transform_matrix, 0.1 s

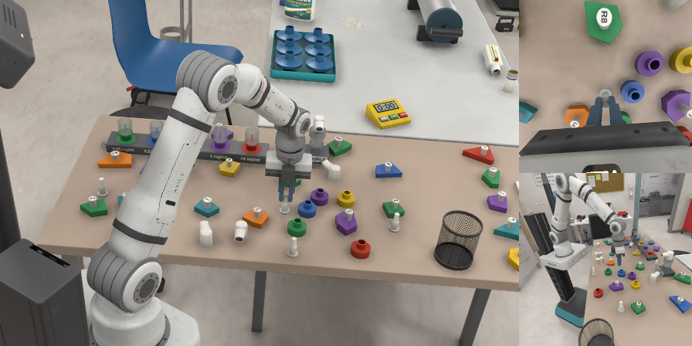R 595 -53 51, 1 0 -100, 48 -88 1, 11. Base. Camera -646 -695 1109, 70 41 -58, 54 -84 5
matrix: 0.878 0.479 0.008 0.595 0.479 -0.878 -0.004 -0.053 0.005 0.007 -1.000 0.051; gripper: 0.011
base: 0.000 0.000 0.000

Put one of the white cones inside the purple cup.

matrix: 0.878 0.479 0.010 0.595 0.479 -0.878 -0.004 -0.053 0.006 0.008 -1.000 0.056; gripper: 0.000
